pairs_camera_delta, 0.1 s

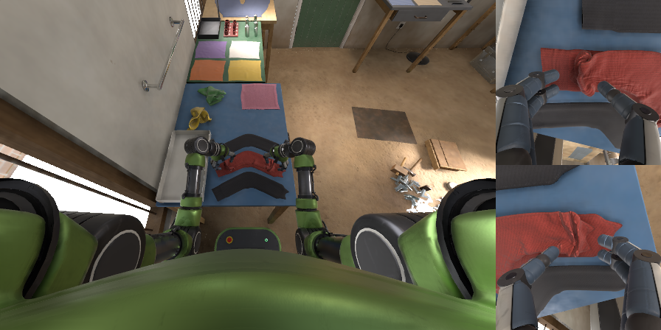R 135 -3 855, -7 42 91, 90 42 -13, 53, tips 0 -36 145, 12 34 147, -12 34 147. L -120 -8 858, 7 42 90, 89 -43 13, 53, tips 0 36 145, 12 -34 147, -12 -34 147. Base. Head 0 63. Camera 1575, 0 -45 -89

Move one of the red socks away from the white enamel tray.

R: position x=-13 y=-7 z=+1 rotation rx=+2.5 ry=-2.9 rz=+4.1 thumb thumb_x=+0 thumb_y=+0 thumb_z=+0 index index_x=+0 index_y=+0 index_z=+0 middle middle_x=+0 middle_y=+0 middle_z=+0 | L: position x=+10 y=-11 z=+4 rotation rx=+2.4 ry=+5.3 rz=+0.1 grip=+1 thumb thumb_x=+0 thumb_y=+0 thumb_z=+0 index index_x=+0 index_y=+0 index_z=+0 middle middle_x=+0 middle_y=+0 middle_z=+0 | base forward=+0 left=+0 turn_left=+0.0 | head pan=+0.1 tilt=+0.0
